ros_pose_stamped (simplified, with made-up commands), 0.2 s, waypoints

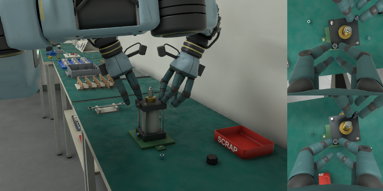R 452 -57 123, -42 6 -91, 14 99 0, 10, tips 18 -12 129, 19 14 130, -19 9 128, -19 -10 128. L 364 1 123, 37 -5 -93, -14 -99 0, 13, tips 18 15 130, 19 -14 130, -19 -10 129, -19 9 129. Base. Camera 121 -714 359, 35 89 -29, 93 -36 -1
right_pose: {position: {x: 0.4521, y: -0.0569, z: 0.1226}, orientation: {x: -0.069, y: -0.974, z: -0.015, w: 0.214}}
right_gripper: {position: 0.0103}
right_thumb: {thumb_x: 0.0179, thumb_y: -0.0124, thumb_z: 0.1294}
right_index: {index_x: 0.0186, index_y: 0.0142, index_z: 0.1300}
right_middle: {middle_x: -0.0186, middle_y: 0.0089, middle_z: 0.1283}
right_ring: {ring_x: -0.0186, ring_y: -0.0099, ring_z: 0.1283}
left_pose: {position: {x: 0.3638, y: 0.0006, z: 0.1234}, orientation: {x: 0.979, y: -0.071, z: 0.189, w: 0.014}}
left_gripper: {position: 0.0127}
left_thumb: {thumb_x: 0.0181, thumb_y: 0.0145, thumb_z: 0.1298}
left_index: {index_x: 0.0186, index_y: -0.0143, index_z: 0.1305}
left_middle: {middle_x: -0.0186, middle_y: -0.0095, middle_z: 0.1287}
left_ring: {ring_x: -0.0186, ring_y: 0.0090, ring_z: 0.1287}
base: {forward: 0.0000, left: 0.0000, turn_left: 0.000}

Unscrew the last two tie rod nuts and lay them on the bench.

right_pose: {position: {x: 0.4468, y: -0.0680, z: 0.1222}, orientation: {x: -0.374, y: -0.902, z: -0.082, w: 0.199}}
right_gripper: {position: 0.0108}
right_thumb: {thumb_x: 0.0182, thumb_y: -0.0121, thumb_z: 0.1292}
right_index: {index_x: 0.0186, index_y: 0.0150, index_z: 0.1299}
right_middle: {middle_x: -0.0186, middle_y: 0.0099, middle_z: 0.1284}
right_ring: {ring_x: -0.0186, ring_y: -0.0109, ring_z: 0.1283}
left_pose: {position: {x: 0.3687, y: 0.0115, z: 0.1230}, orientation: {x: 0.906, y: -0.378, z: 0.174, w: 0.073}}
left_gripper: {position: 0.0148}
left_thumb: {thumb_x: 0.0181, thumb_y: 0.0155, thumb_z: 0.1308}
left_index: {index_x: 0.0186, index_y: -0.0163, index_z: 0.1305}
left_middle: {middle_x: -0.0186, middle_y: -0.0145, middle_z: 0.1297}
left_ring: {ring_x: -0.0186, ring_y: 0.0140, ring_z: 0.1297}
base: {forward: 0.0001, left: 0.0000, turn_left: 0.000}
